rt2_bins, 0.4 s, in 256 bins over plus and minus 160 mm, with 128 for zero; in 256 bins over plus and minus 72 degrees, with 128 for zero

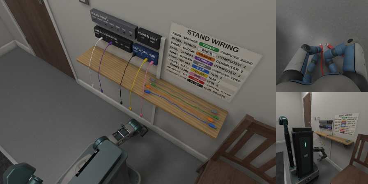R 172 -465 39, 65 24 -72, -23 -84 -49, 22, tips 0 -14 157, 21 0 124, 0 27 159, -28 0 163. Base. Camera -399 66 1693, 35 -50 -80, -82 -58 0

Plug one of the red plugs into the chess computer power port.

0 132 130 129 129 126 129 223 128 128 128 128 128 128 128 128 128 130 128 126 128 128 128
